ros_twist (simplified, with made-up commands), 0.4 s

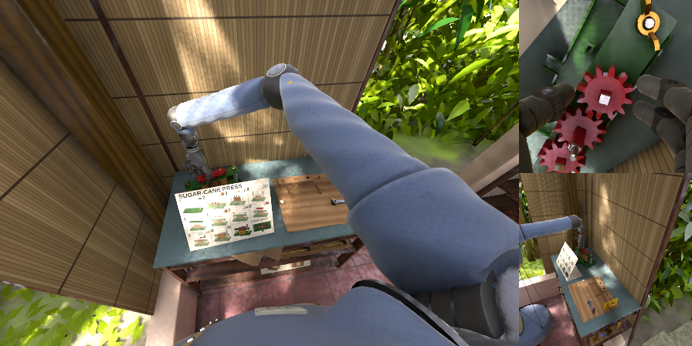R 838 146 168, -3 1 -100, 72 69 -1, 64, tips 0 -44 177, 15 42 178, -15 42 178. Base. Head -13 46. Camera 138 -20 867, 68 -15 -72, -22 -98 0

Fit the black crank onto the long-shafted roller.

twist: {linear: {x: -0.001, y: -0.004, z: 0.039}, angular: {x: 0.00, y: 0.00, z: 0.00}}
gripper: {position: 0.064}
thumb: {thumb_x: 0.000, thumb_y: 0.000, thumb_z: 0.000}
index: {index_x: 0.000, index_y: 0.000, index_z: 0.000}
middle: {middle_x: 0.000, middle_y: 0.000, middle_z: 0.000}
cmd_vel: {linear: {x: 0.000, y: 0.000}, angular: {z: 0.000}}
head: {pan: 0.00, tilt: 0.00}
